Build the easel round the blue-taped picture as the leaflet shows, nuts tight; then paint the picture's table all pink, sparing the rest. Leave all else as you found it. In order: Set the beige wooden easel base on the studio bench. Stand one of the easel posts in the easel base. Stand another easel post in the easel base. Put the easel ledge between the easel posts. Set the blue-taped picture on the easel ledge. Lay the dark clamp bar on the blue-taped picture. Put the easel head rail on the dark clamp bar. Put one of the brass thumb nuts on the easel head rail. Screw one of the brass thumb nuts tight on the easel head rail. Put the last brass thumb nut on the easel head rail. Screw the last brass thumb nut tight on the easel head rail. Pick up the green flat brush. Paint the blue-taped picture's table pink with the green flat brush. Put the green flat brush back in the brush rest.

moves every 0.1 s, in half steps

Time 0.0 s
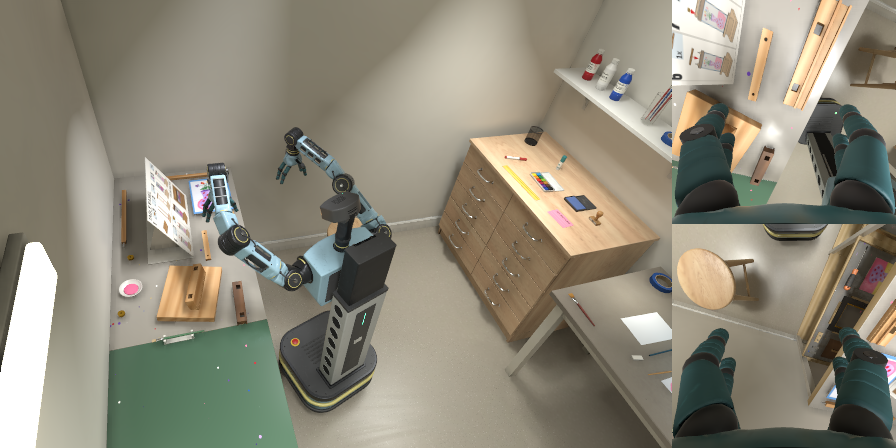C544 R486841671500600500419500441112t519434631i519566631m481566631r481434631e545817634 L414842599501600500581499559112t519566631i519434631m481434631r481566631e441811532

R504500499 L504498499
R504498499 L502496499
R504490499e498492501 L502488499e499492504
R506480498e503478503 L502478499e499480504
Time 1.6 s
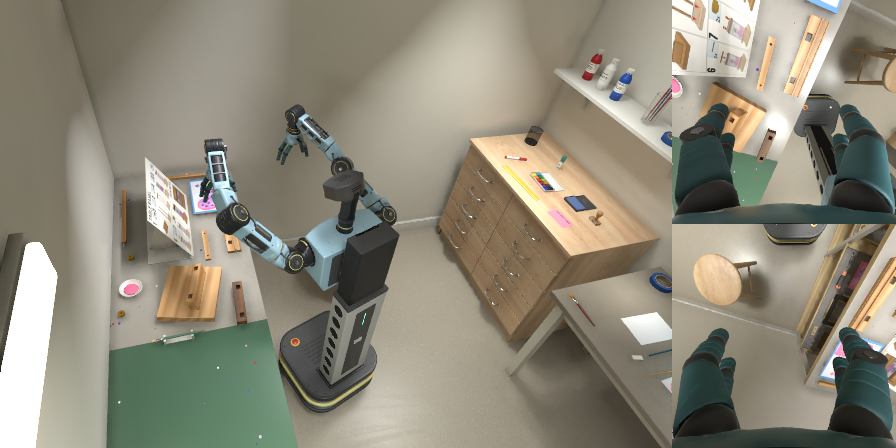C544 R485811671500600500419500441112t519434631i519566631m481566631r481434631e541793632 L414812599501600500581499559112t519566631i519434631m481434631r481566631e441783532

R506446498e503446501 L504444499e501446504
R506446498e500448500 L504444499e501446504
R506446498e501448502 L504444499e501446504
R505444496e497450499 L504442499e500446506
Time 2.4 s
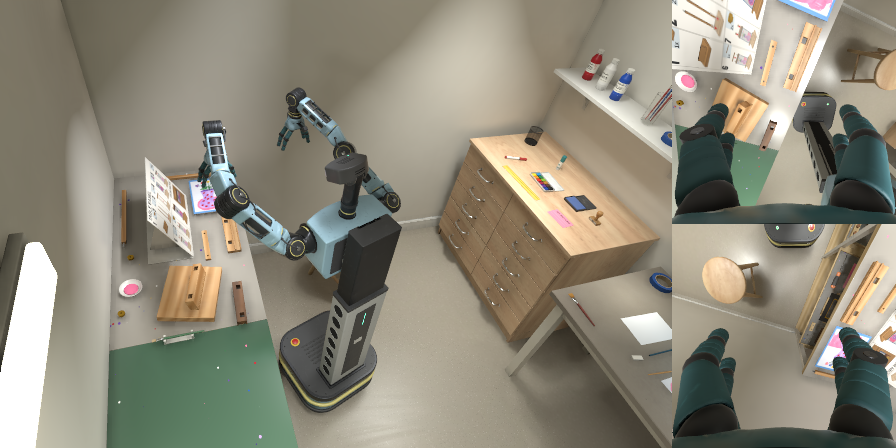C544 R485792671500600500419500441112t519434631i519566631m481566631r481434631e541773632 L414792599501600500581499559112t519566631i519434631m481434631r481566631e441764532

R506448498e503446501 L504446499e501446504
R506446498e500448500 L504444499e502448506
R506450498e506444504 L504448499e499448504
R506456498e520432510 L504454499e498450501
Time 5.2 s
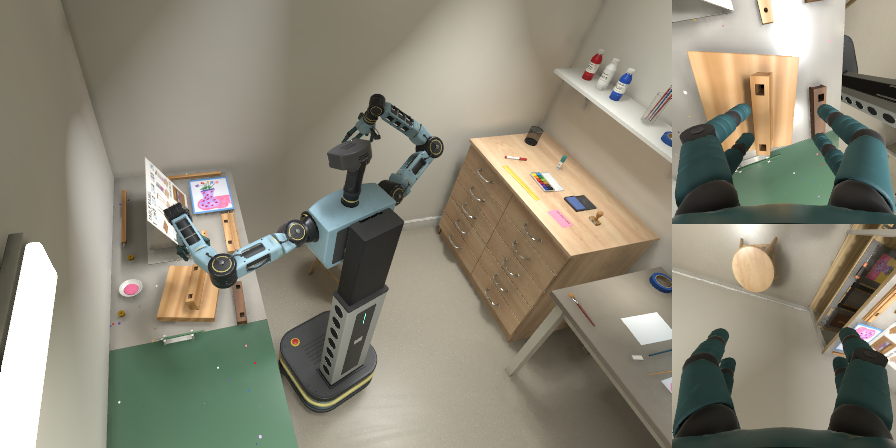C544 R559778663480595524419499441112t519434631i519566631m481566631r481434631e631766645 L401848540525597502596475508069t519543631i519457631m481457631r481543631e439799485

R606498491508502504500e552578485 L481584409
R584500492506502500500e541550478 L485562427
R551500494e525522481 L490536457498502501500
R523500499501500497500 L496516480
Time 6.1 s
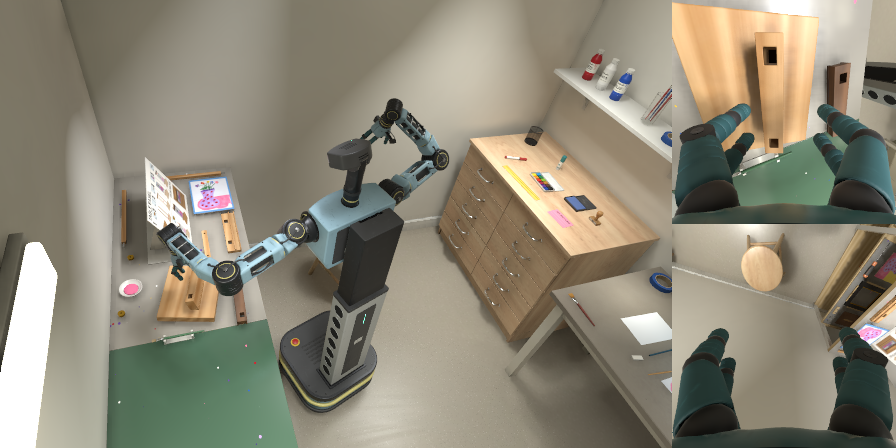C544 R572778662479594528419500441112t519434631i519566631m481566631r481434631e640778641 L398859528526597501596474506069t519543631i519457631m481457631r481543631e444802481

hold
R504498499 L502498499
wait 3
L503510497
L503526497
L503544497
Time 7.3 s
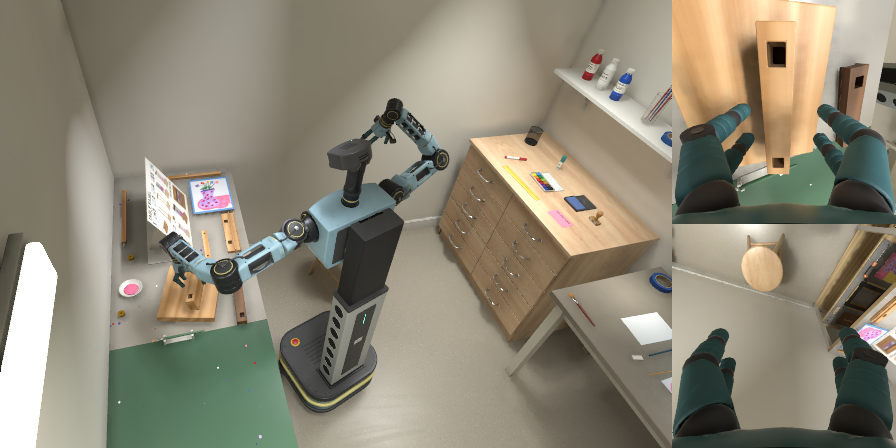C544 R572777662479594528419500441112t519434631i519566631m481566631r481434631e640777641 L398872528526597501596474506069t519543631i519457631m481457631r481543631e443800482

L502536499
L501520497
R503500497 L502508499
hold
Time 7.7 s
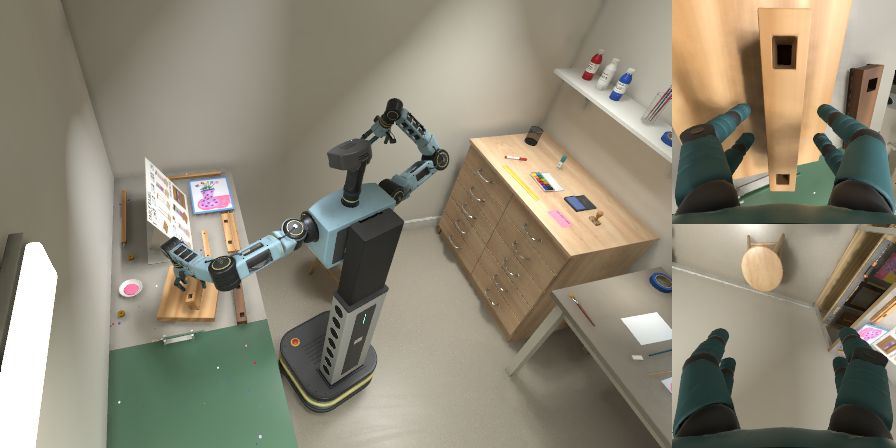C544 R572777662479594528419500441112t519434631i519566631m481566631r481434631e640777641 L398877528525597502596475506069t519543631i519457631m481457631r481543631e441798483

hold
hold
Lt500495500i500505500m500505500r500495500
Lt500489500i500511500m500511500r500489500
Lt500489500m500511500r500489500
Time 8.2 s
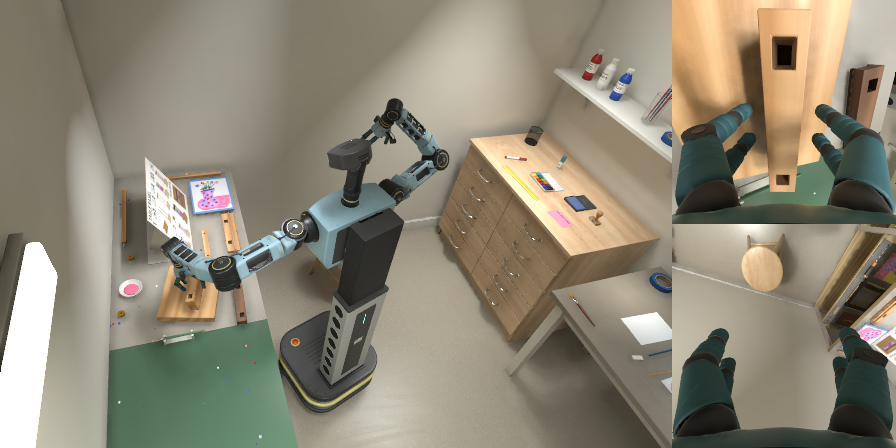C544 R572777662479594528419500441112t519434631i519566631m481566631r481434631e640777641 L398877528525597502597475506061t519538631i519461632m481461632r481539632e442798483

Lt500488500i500511500m500511500r500488500
Lt500488500i500512500m500512500r500488500
Lt500487500i500512500m500513500r500487500
Lt500494499i500512499m500512499r500488499
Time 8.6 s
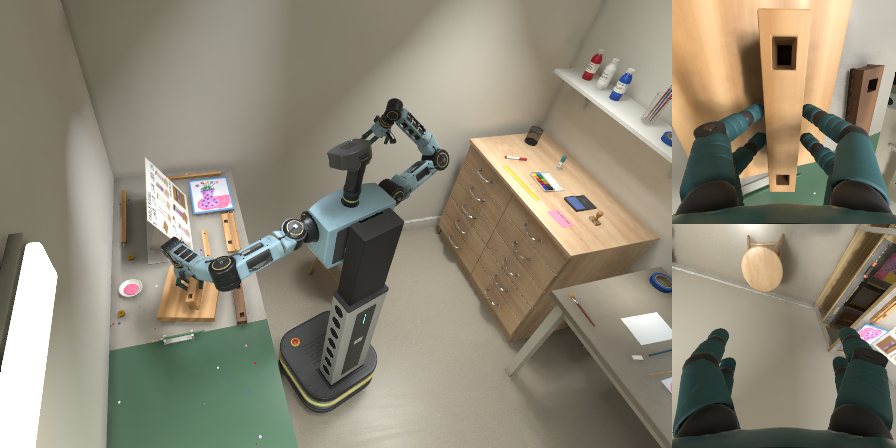C544 R572777662479594528419500441112t519434631i519566631m481566631r481434631e640777641 L398877528525597502597475506033t519523632i519474632m481474632r481525632e442798483

Lt500499499i500506499m500507499r500494499
Lt500492498i500510497m500510497r500492497
Lt500481493i500526489m500526489r500475489
Lt500471487i500539479m500540479r500461479
Lt500469485i500543475m500543474r500458475
Lt500470485i500542475
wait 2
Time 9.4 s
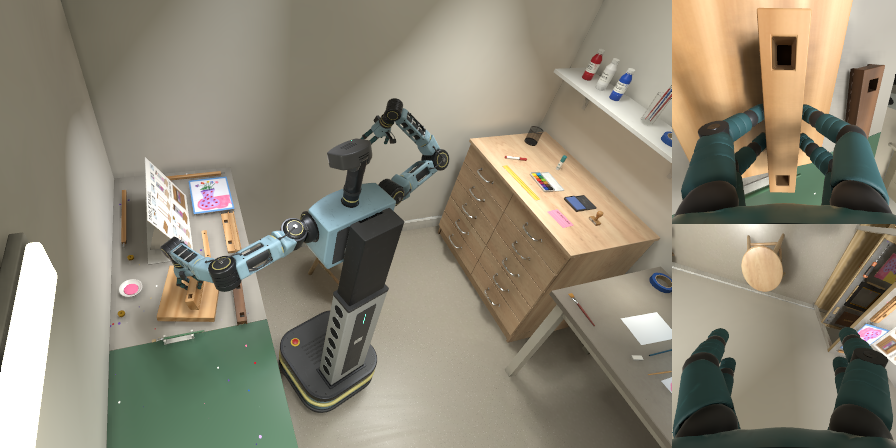C544 R572777662479594528419500441112t519434631i519566631m481566631r481434631e640777641 L398877528525597502597475506027t519521630i519478631m481477631r481521631e442798483

L502458499t500471486
L502420499
L502386499
L502368499
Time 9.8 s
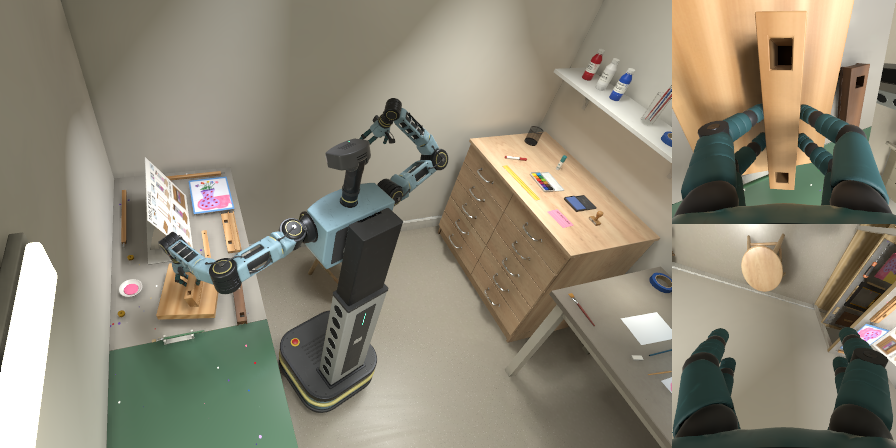C544 R571777662480594528419500441112t519434631i519566631m481566631r481434631e640778641 L398868528526597502596474506027t519520630i519477632m481477632r481520631e444799481

L504398501
L503440501
L503482501
hold
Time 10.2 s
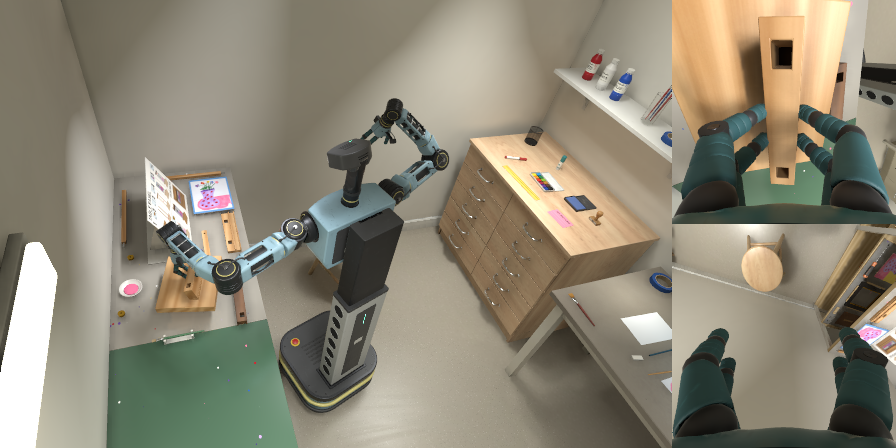C544 R572777662479594528419500441112t519434631i519566631m481566631r481434631e640778641 L398856528525597502596474506027t519520630i519477632m481477632r481520631e444798480

hold
B500500501
B495502509
B487506523
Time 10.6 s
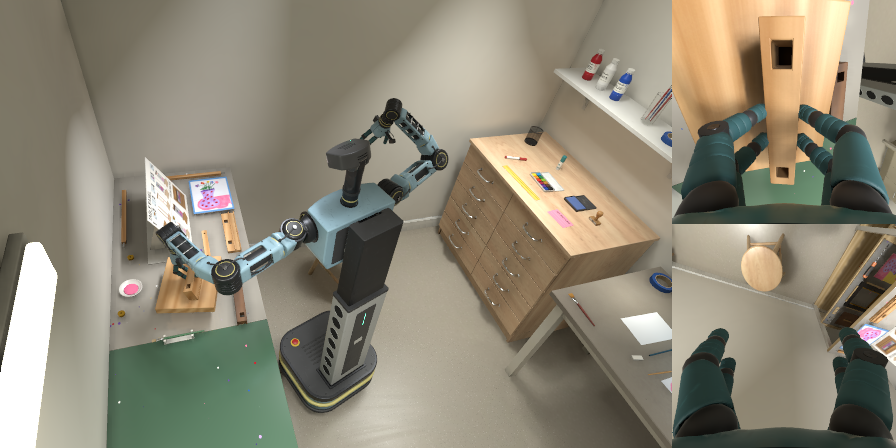C544 R571778662479594528420500441112t519434631i519566631m481566631r481434631e639778641 L398857526526597502596474507027t519520630i519477632m481477632r481520631e445798478

B478510539
B471512553
B465514563
B461515568
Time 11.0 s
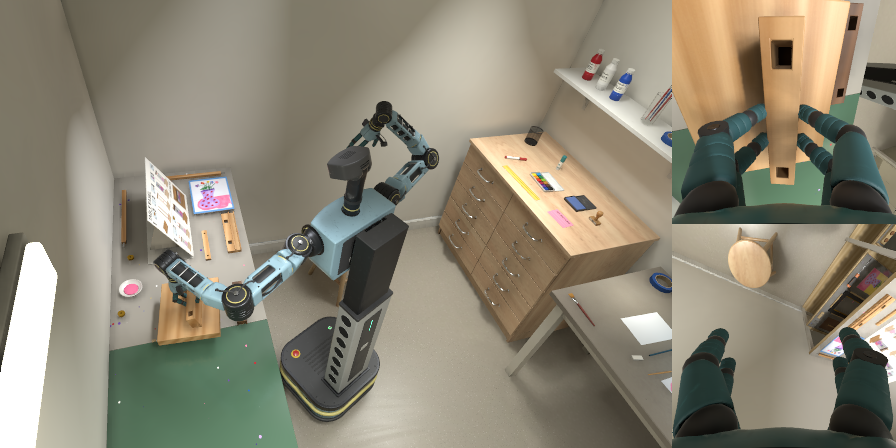C544 R557777650475594525429500429112t519434631i519566631m481566631r481434631e628778640 L406857491525597506594474521027t519520630i519477632m481477632r481520631e460798451

B461516569
R508502506498500501500 B463515567
R504502507 B467513559
B473510547
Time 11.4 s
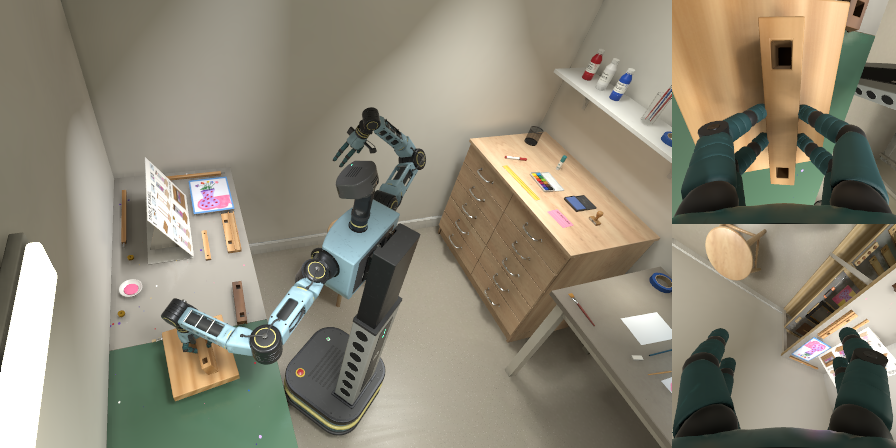C544 R542777633471594519444500417112t519434631i519566631m481566631r481434631e613778637 L425857447524597511588474539027t519520630i519476632m481477632r481520631e485798418

B482508533
B491504517
hold
hold
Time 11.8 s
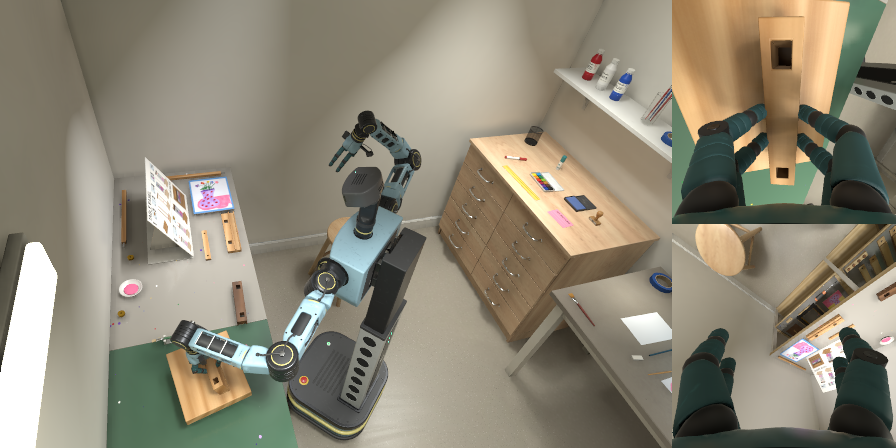C544 R538777627470594517450500414112t519434631i519566631m481566631r481434631e609778636 L434857434523597512585474545027t519520630i519476632m481477632r481520631e495798409

hold
hold
hold
hold
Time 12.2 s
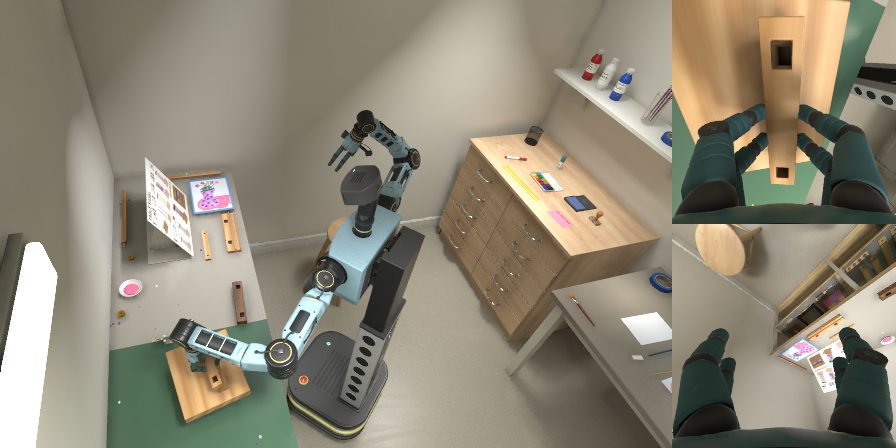C544 R538777627470594517450500414112t519434631i519566631m481566631r481434631e609777636 L433857435523597512586474545027t519520630i519476632m481477632r481520631e495798410

hold
hold
L505516503499502503500
L506540500499506503500
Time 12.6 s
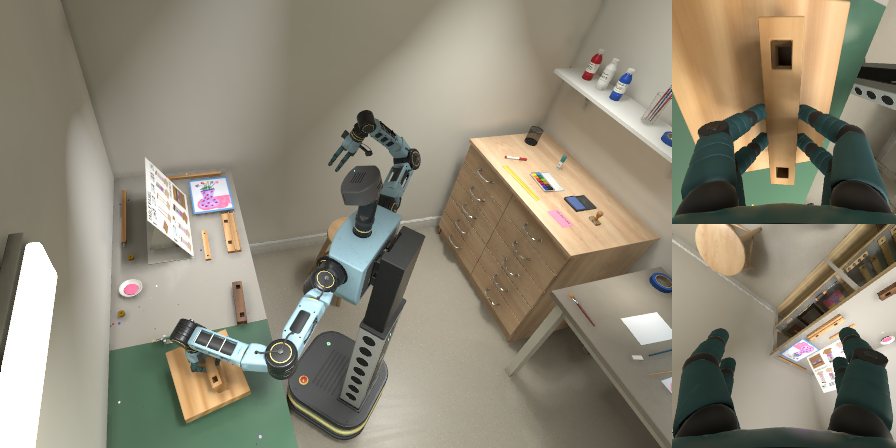C544 R538777628470594517450500414112t519434631i519566631m481566631r481434631e609777636 L433858435523597512586474545027t519520630i519476632m481477632r481520631e495798410

L508538498
L504514499
L504496501
hold
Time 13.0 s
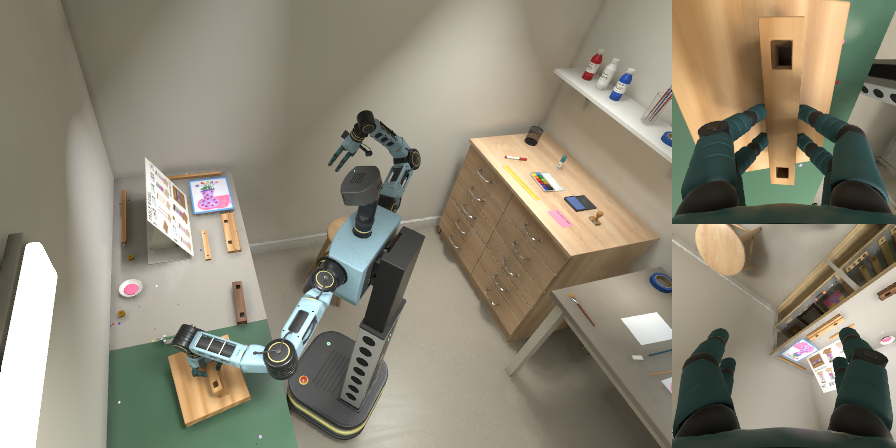C544 R538777627470594517450500414112t519434631i519566631m481566631r481434631e609777636 L433864435523597511587475543027t519520630i519476632m481477632r481520631e494798410

hold
L503500501497500505500
L501514502496500508500
L501522502496502508500
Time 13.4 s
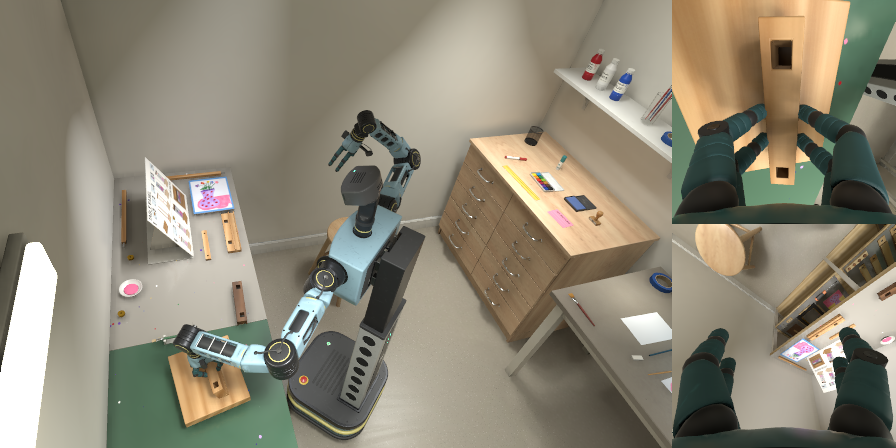C544 R538777628470594517450500414112t519434631i519566631m481566631r481434631e609777636 L433866435521597510587477543027t519520630i519476632m481477632r481520631e495798410

L503522501496502508500
L503510501
L504498501497500505500
L504488501
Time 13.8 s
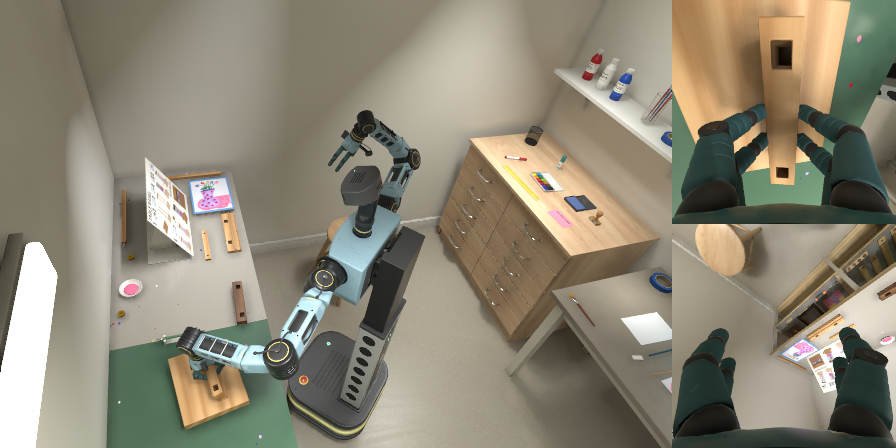C544 R538777627470594517450500414112t519434631i519566631m481566631r481434631e609778636 L433871435519598508588480542027t519520630i519476632m481477632r481520631e495798410

hold
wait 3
L503486503
hold
hold
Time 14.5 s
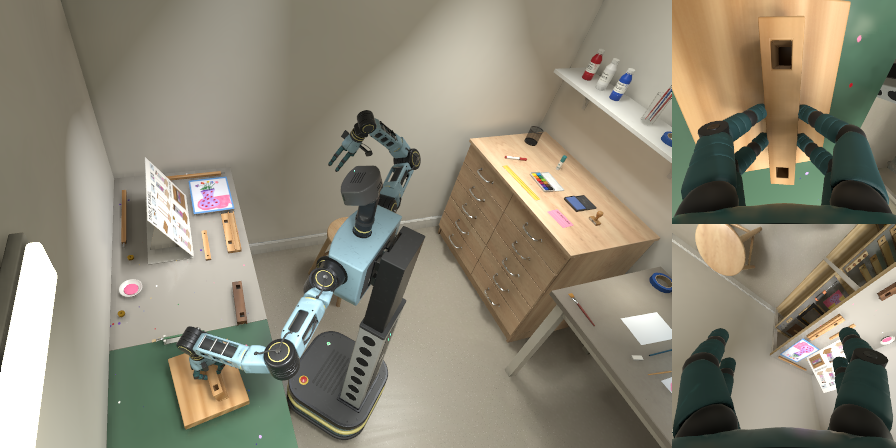C544 R538777628470594517450500414112t519434631i519566631m481566631r481434631e609777636 L433871435518598508588480543027t519520630i519476632m481477632r481520631e495798409

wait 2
L503492501
L503496501
L503498501
L503500501
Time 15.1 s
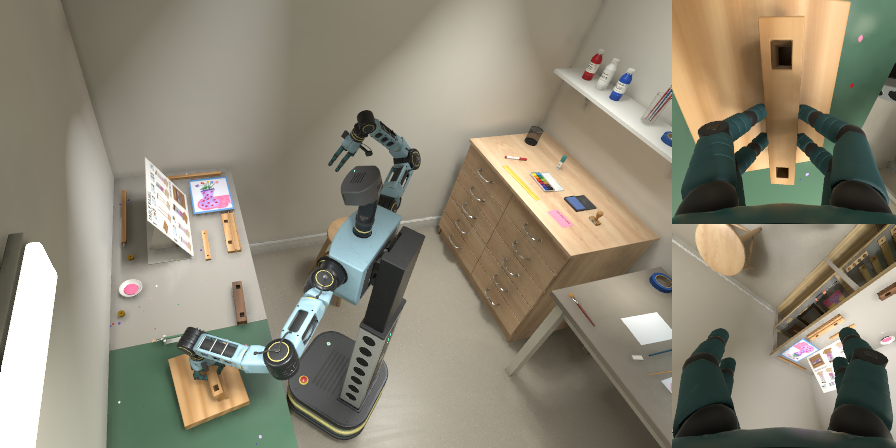C544 R538777628470594517450500414112t519434631i519566631m481566631r481434631e609777636 L433872435518598508588480543027t519520630i519476632m481477632r481520631e495798410

L503500501
L504500501
L503498501
L503498501
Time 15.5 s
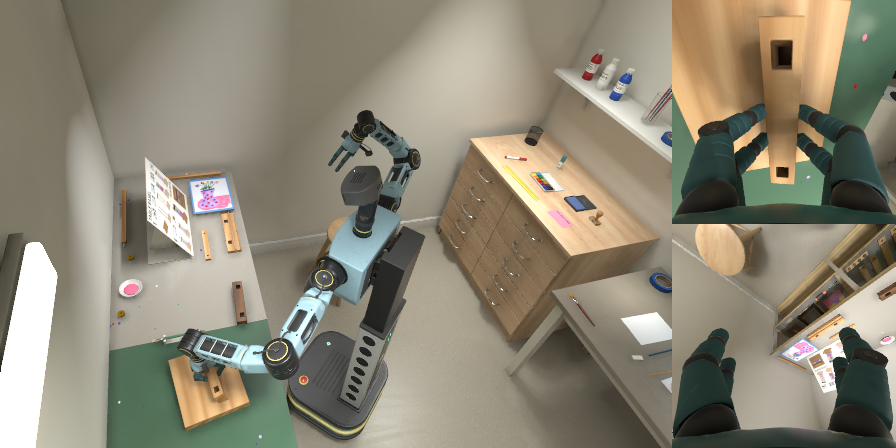C544 R538777627470594517450500414112t519434631i519566631m481566631r481434631e609777636 L433874435518598508588480543027t519520630i519477632m481477632r481520631e494798410

L503500501
L503504501
L501490502
hold
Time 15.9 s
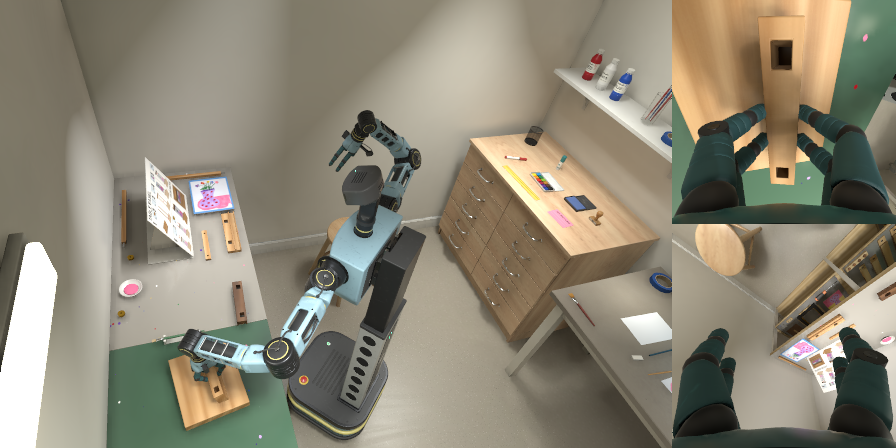C544 R538777628470594517450500414112t519434631i519566631m481566631r481434631e609777636 L434874435518598509588480543027t519519630i519476632m481477632r481520631e494798410

hold
L503490501
L503490501
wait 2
L503494501
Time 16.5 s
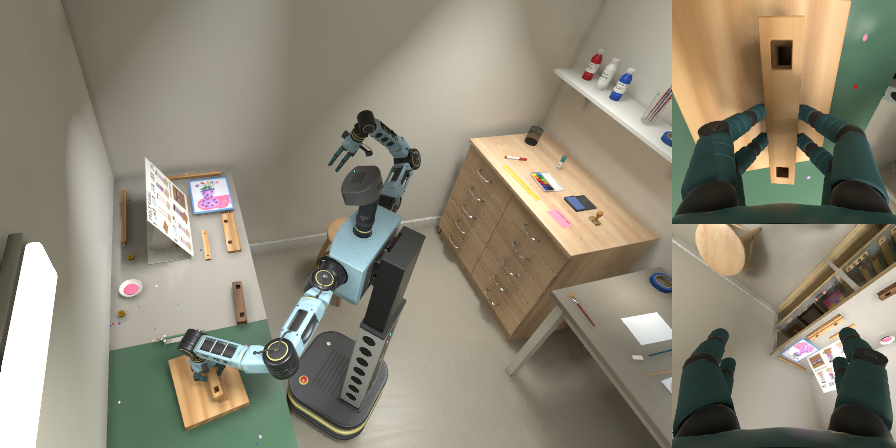C544 R538777628470594517450500414112t519434631i519566631m481566631r481434631e609777636 L433874435518598509588480543027t519520630i519476632m481477632r481520631e494798410

L503498501
hold
hold
L503490501
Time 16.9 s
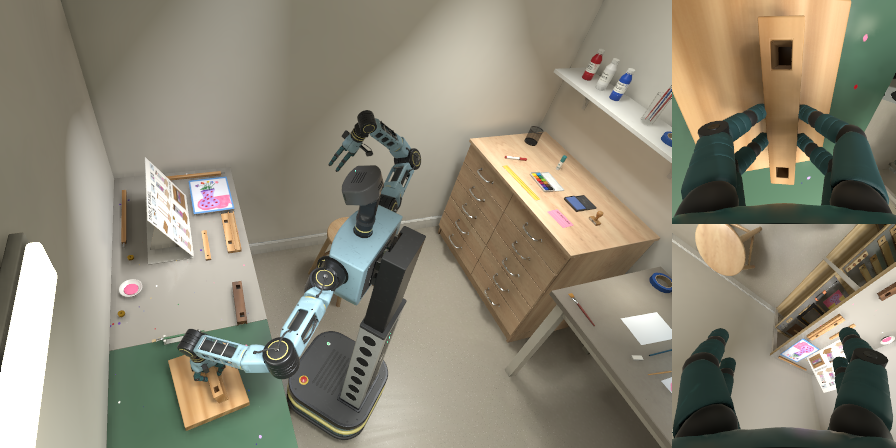C544 R538777628470594517450500414112t519434631i519566631m481566631r481434631e609777636 L433874435518598509588480543027t519520630i519476632m481477632r481520631e494797410

hold
hold
hold
hold
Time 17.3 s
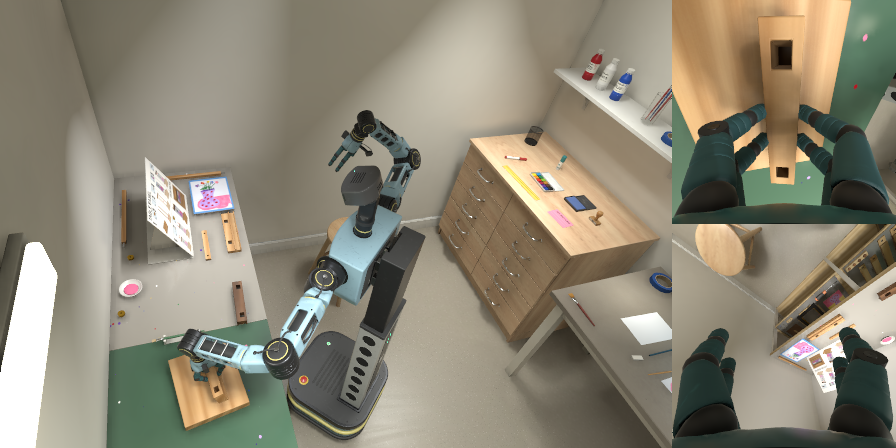C544 R538777628470594517450500414112t519434631i519566631m481566631r481434631e609777636 L433874435518598509588480543027t519520630i519476632m481477632r481520631e494798410

L503488501
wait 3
L504496501500500500500t500481492i500531486m500531486r500472486
Lt500495499i500508498m500508498r500493498
Lt500502500i500498500m500498500r500502500
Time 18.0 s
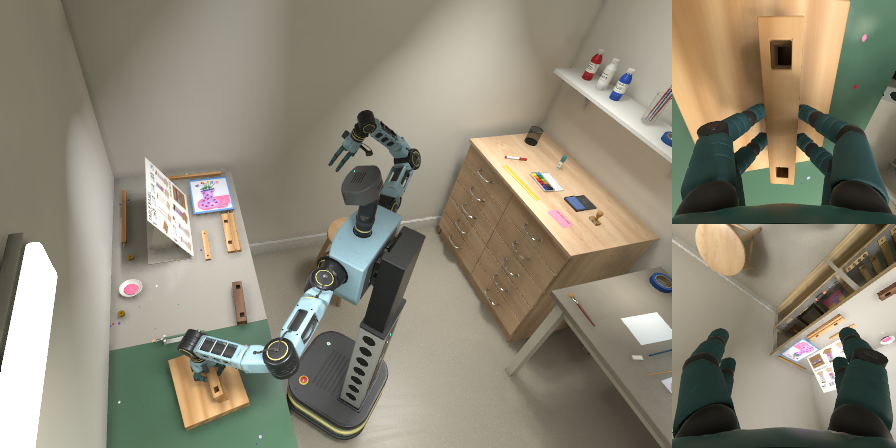C544 R538777628470594517450500414112t519434631i519566631m481566631r481434631e609777636 L434874435518598509588480542029t519520630i519475632m481475632r481520631e494797410

Lt500504500i500497500m500497500r500504500
L503498501t500507500i500495499m500495499r500508500
Lt500520501i500483499m500483499r500520500
Li500483499m500483499
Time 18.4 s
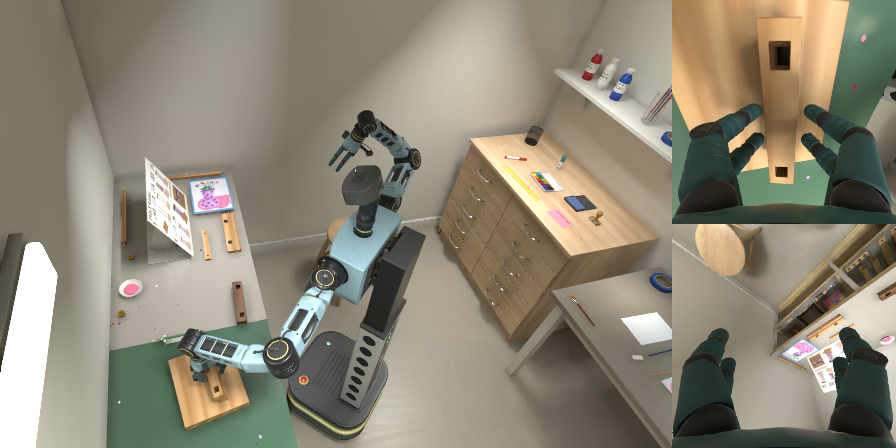C544 R538777628470594517450500414112t519434631i519566631m481566631r481434631e609777636 L434874435518598509588480542052t519533631i519465632m481465632r481532631e494797410

Li500488499m500488499
Li500496500m500496500
hold
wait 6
L502488499
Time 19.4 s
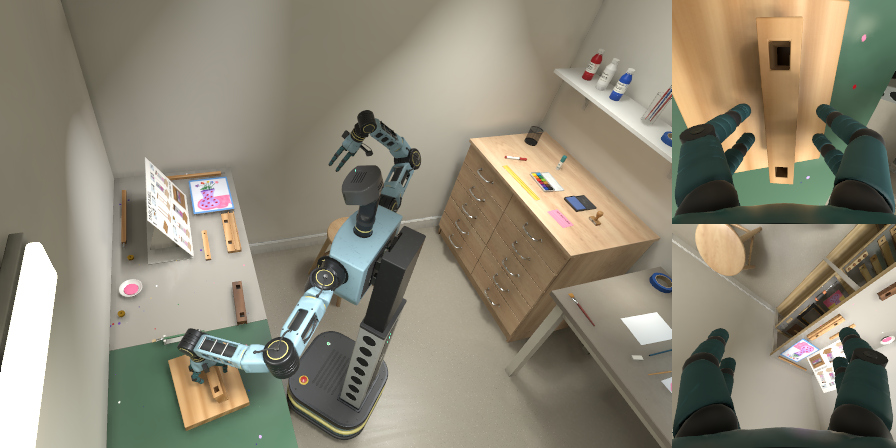C544 R538777628470594517450500414112t519434631i519566631m481566631r481434631e609777636 L434874435518598509588480543068t519541631i519458631m481458631r481542631e494797410

L497458497
L492426496
L490402495
L490404495
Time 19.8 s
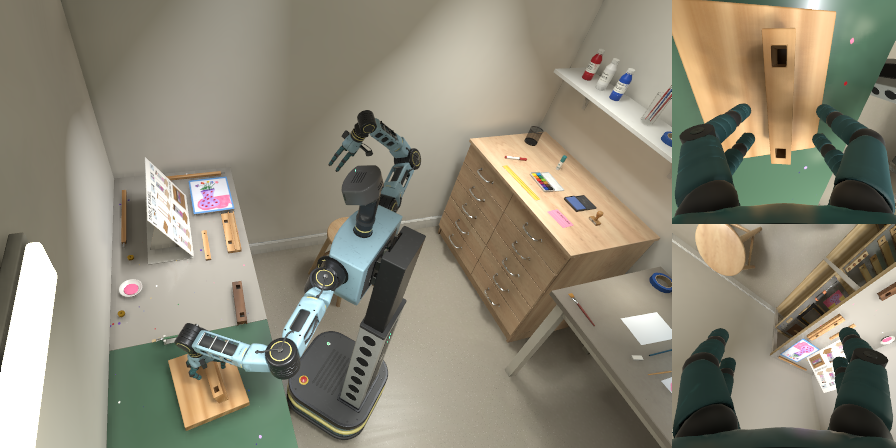C544 R538777628470594517450500414112t519434631i519566631m481566631r481434631e609777636 L432863434518598509588480542068t519541631i519458631m481458631r481542631e495797409

L494436496
L497470499
hold
hold
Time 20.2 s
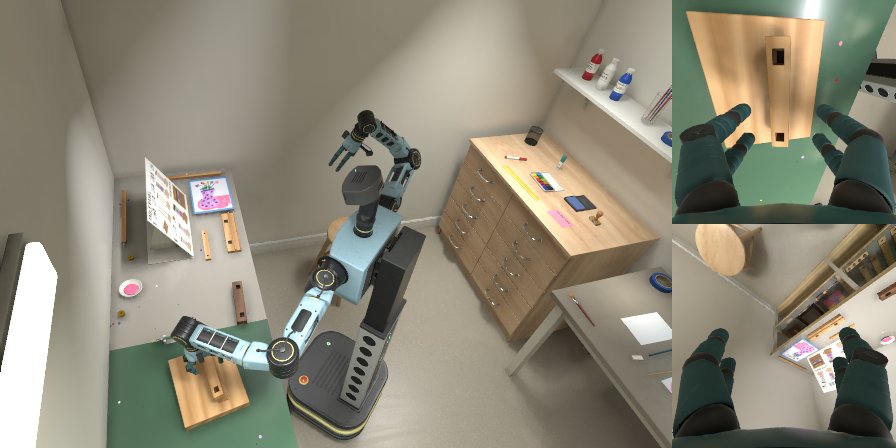C544 R538777628470594517450500414112t519434631i519566631m481566631r481434631e609777636 L431855434518598509588480542068t519541631i519458631m481458631r481542631e495797409

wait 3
L502500499
L501500497
hold
hold
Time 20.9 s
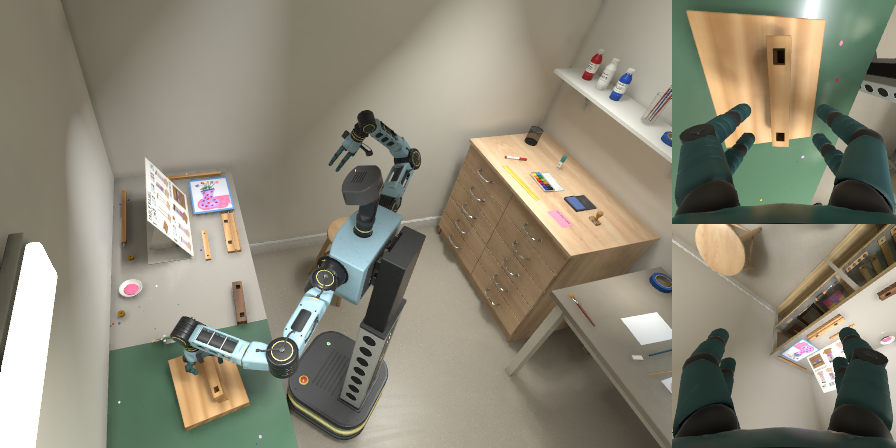C544 R538777628470594517450500414112t519434631i519566631m481566631r481434631e609777636 L431855434518598509588480543068t519541631i519458631m481458631r481542631e495796409

hold
L516476505t500492500i500508500m500508500r500491500
L531452511t500488500i500511500m500511500r500488500e523512493
L550424517t500488500i500511500m500511500r500488500
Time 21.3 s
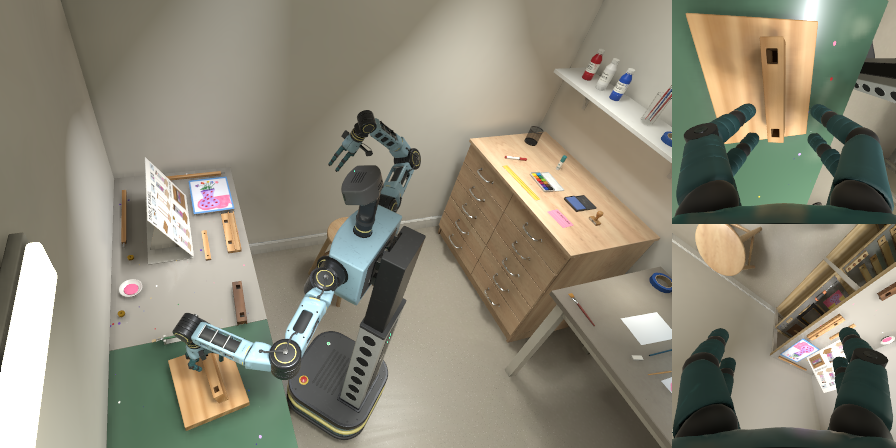C544 R538777628470594517450500414112t519434631i519566631m481566631r481434631e609777636 L434850435518598508588480542052t519533631i519465631m481465632r481534631e497797409

L562406522t500488500i500512500m500512500r500488500
L569396526t500495500i500511500m500511500r500494500e536490488
L569392526t500494500i500506500m500506500r500495500e532476489
L571394525t500498500r500499500e530462490
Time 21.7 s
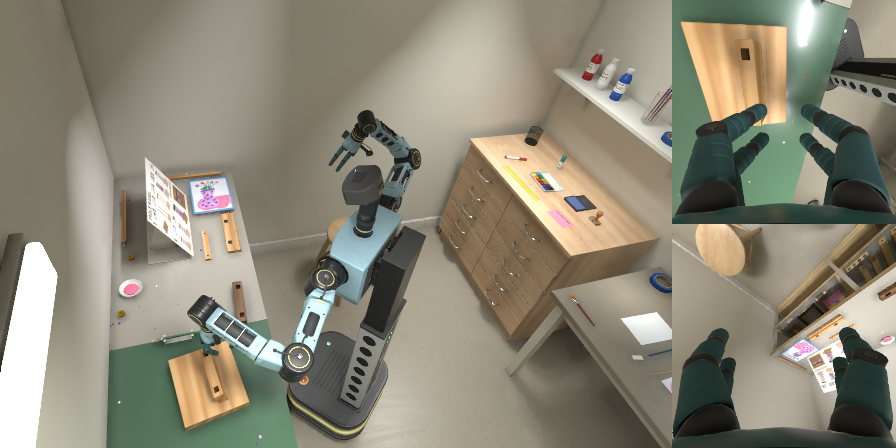C544 R538777628470594517450500414112t519434631i519566631m481566631r481434631e609777636 L445832439517598508589482543033t519524631i519475632m481475632r481526631e504797406

Re500502500 L569392526t500492498i500509497m500509497r500490498e527458493
Re502502499 L569394526t500499500i500503500m500502500r500497500e528448495
L569396524t500494499i500509498m500509498r500492499e531436498
L557412521t500502501i500498501m500498501r500501501e530434501
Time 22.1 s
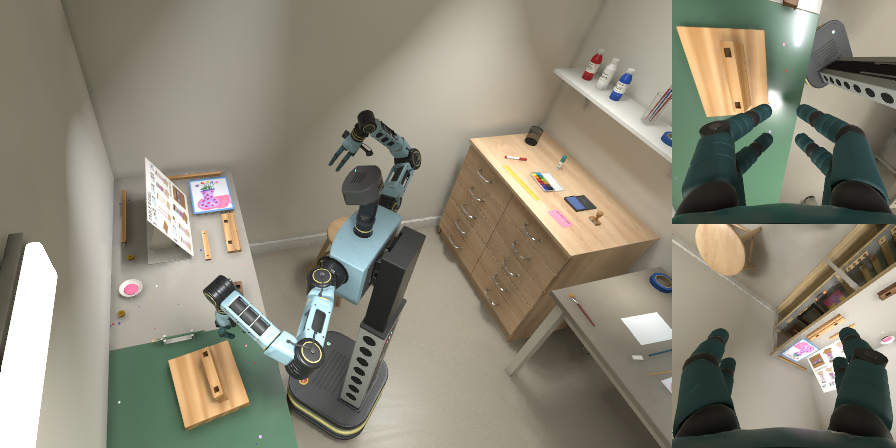C544 R538777628470594517450500414112t519434631i519566631m481566631r481434631e609777636 L457813443517598508589482543022t519520631i519481630m481481630r481520630e510788405

L544434517e524446503
L525462511e514464504
L512484505r500502500
hold
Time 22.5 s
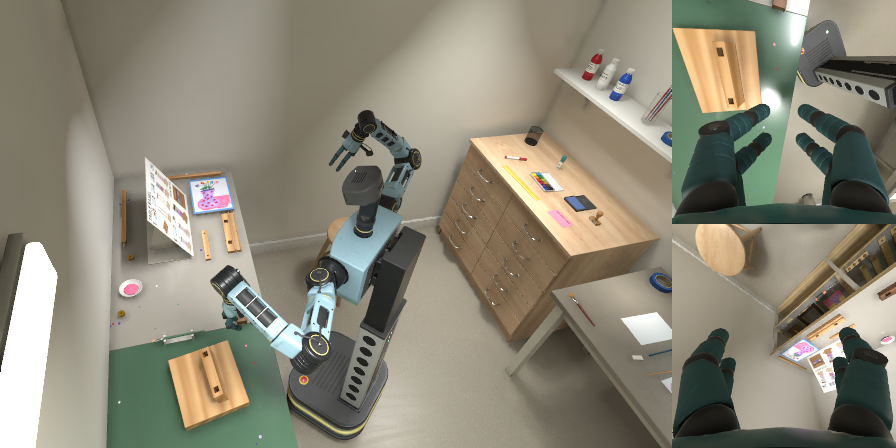C544 R538777628470594517450499414112t519434631i519566631m481566631r481434631e609777636 L462807445518598508588481542028t519522631i519478631m481478631r481522631e513781406

hold
hold
hold
hold
B503499498
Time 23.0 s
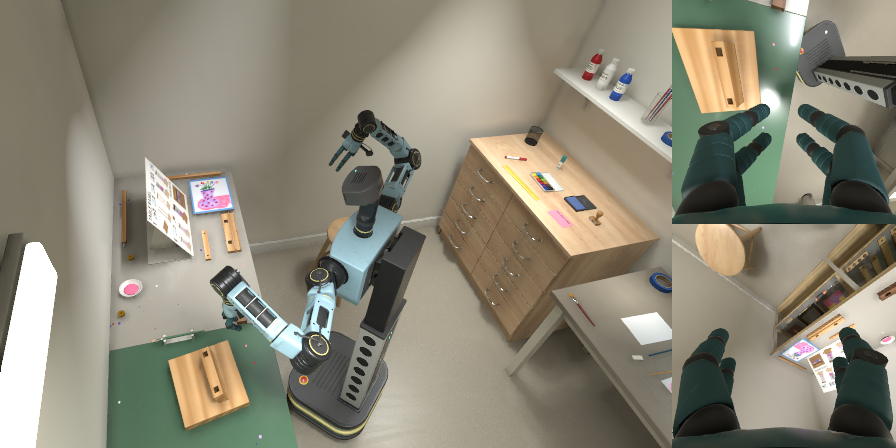C544 R538777628470594517450500414112t519434631i519566631m481566631r481434631e609777636 L462807445518598508588480542028t519522631i519478631m481478631r481523631e513781406

B510497492
B520494483
B531490474
B541487467
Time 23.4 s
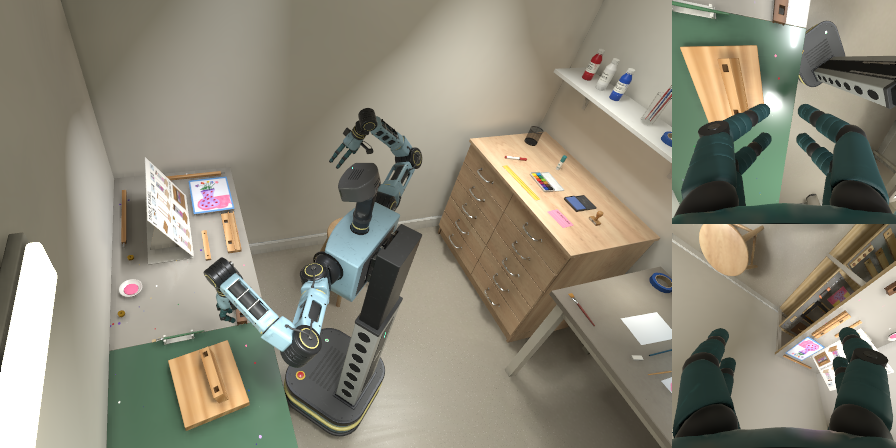C544 R539777634470594519446500416112t519434631i519566631m481566631r481434631e609777640 L454807455518598508590480538028t519522631i519478631m481478631r481523631e503781414

B548484461
B554482455
B558481452
B560480450
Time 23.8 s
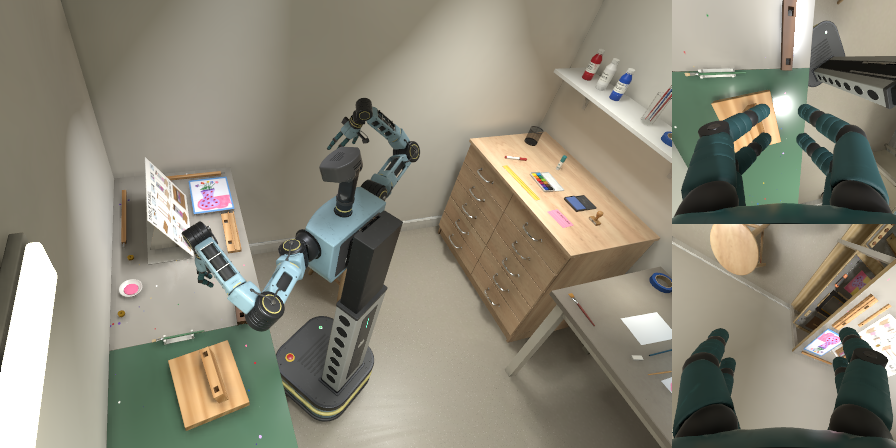C544 R538777656473594522435500424112t519434631i519566631m481566631r481434631e609777651 L431807489519598505594480526028t519522631i519478631m481478631r481523631e475781441

B559480450
B557481452
B553482456
B547484461
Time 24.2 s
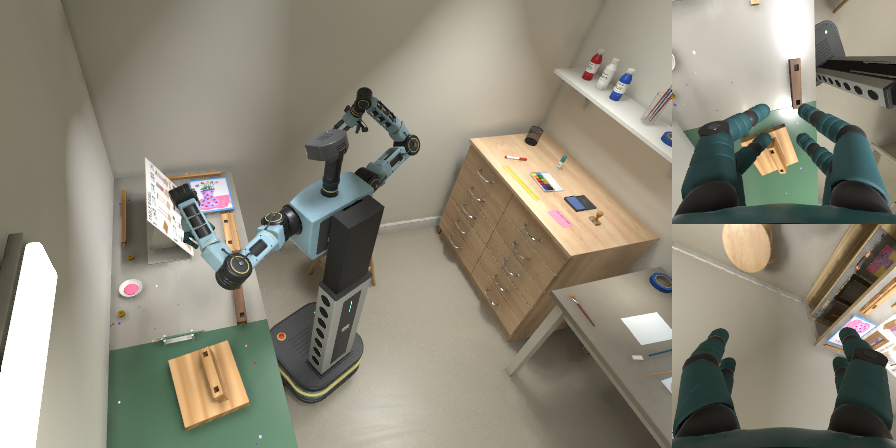C544 R542778679477594525425499434112t519434631i519566631m481566631r481434631e611777663 L412807530520598502597480513028t519522631i519478631m481478631r481523631e449781475

B539487468
B529491476
B519494484
hold
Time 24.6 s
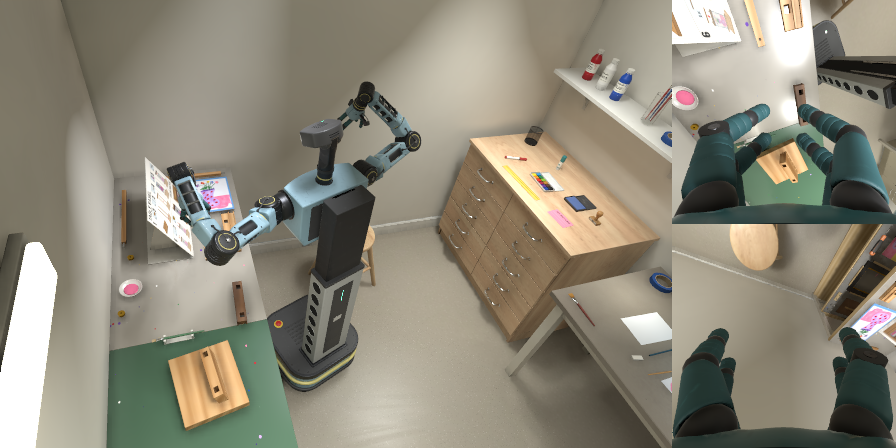C544 R546778691479594527420499440112t519434631i519566631m481566631r481434631e614777670 L404807552520598500598480505028t519522631i519478631m481478631r481523631e437781495

hold
hold
hold
hold
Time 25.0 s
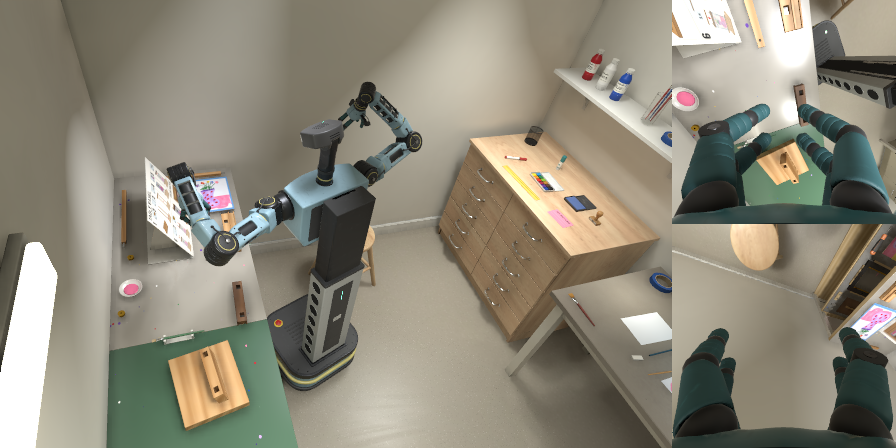C544 R546777690479594528420500440112t519434631i519566631m481566631r481434631e614777670 L405807551520598501598480505028t519522631i519478631m481478631r481523631e437781495

hold
hold
hold
hold
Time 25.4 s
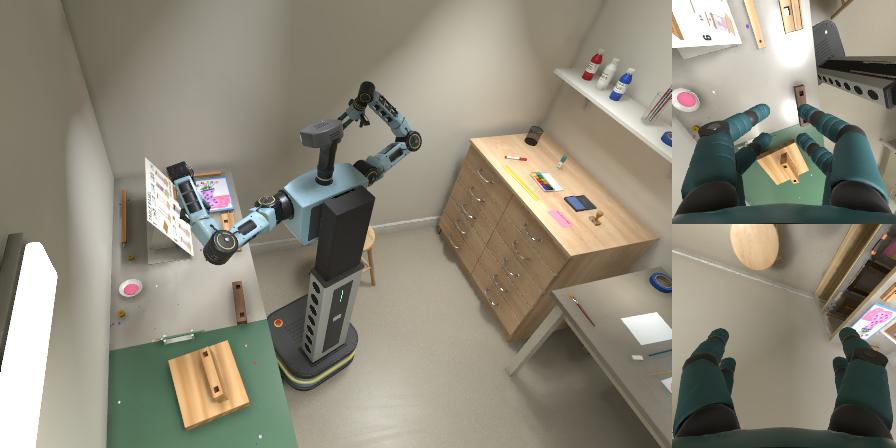C544 R546777691479594527420499440112t519434631i519566631m481566631r481434631e614777670 L404807552520598501598480505028t519522631i519478631m481478631r481523631e437781495

R501500497 L501502497
R502508499e500508500 L502508499e500508500
R502520499e500520500 L500518500e500520500
R502532499e500532500 L502530499e498532501
